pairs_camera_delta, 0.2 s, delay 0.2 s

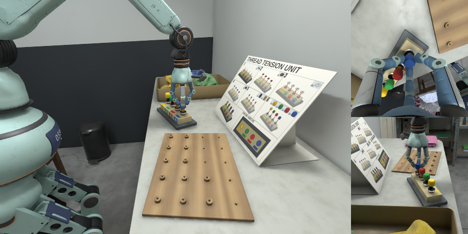R 31 -60 727, 4 90 43, -87 25 -44, 23, tips 0 -20 146, 17 10 146, -17 10 146. Camera 1118, -5 -90 -43

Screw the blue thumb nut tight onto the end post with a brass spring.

position x=+0 y=+0 z=+0 rotation rx=-0.9 ry=-16.8 rz=-7.9 grip=+5 thumb thumb_x=+0 thumb_y=-3 thumb_z=+0 index index_x=+2 index_y=+1 index_z=+0 middle middle_x=-3 middle_y=+1 middle_z=+0
